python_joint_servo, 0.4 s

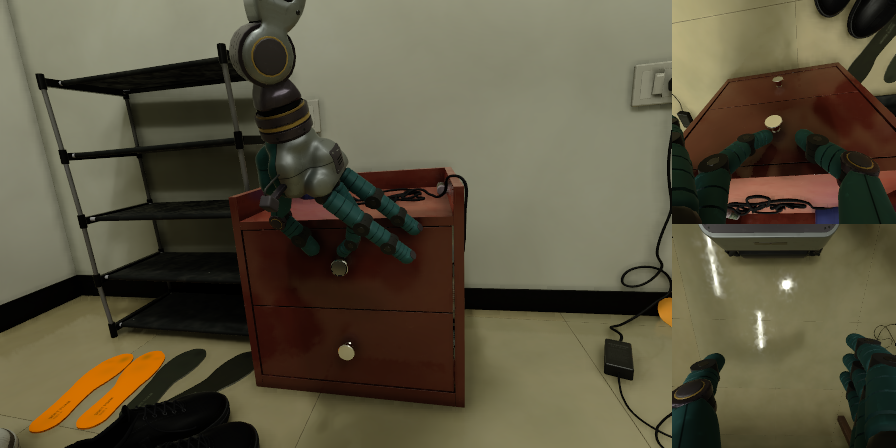R joints -11 75 3 89 -51 30 -31, 650 56 410, 0 0 -100, 0 100 0, 202, tips 0 -119 232, 37 116 235, 0 116 235, -37 116 235. L joints 56 88 -31 86 -11 -33 -45, 161 777 124, 7 41 -91, -99 16 0, 37, tips 0 34 231, 37 -165 206, 0 -32 235, -37 -164 207. Torso joints 109. Camera 358 139 313, -26 94 -22, 97 25 -8
right.servo_j([-0.191, 1.308, 0.055, 1.559, -0.883, 0.521, -0.537])
right.gripper.move(0.202)
right.move_thumb(0.000, -0.119, 0.232)
right.move_index(0.037, 0.116, 0.235)
right.move_middle(0.000, 0.116, 0.235)
right.move_ring(-0.037, 0.116, 0.235)
left.servo_j([0.984, 1.538, -0.546, 1.502, -0.187, -0.581, -0.789])
left.gripper.move(0.037)
left.move_thumb(0.000, 0.034, 0.231)
left.move_index(0.037, -0.165, 0.206)
left.move_middle(0.000, -0.032, 0.235)
left.move_ring(-0.037, -0.164, 0.207)
torso.move(0.109)

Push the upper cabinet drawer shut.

left.servo_j([0.978, 1.543, -0.553, 1.505, -0.174, -0.598, -0.794])
left.gripper.move(0.040)
left.move_thumb(0.000, 0.037, 0.233)
left.move_index(0.037, -0.164, 0.206)
left.move_middle(0.000, -0.033, 0.235)
left.move_ring(-0.037, -0.164, 0.206)
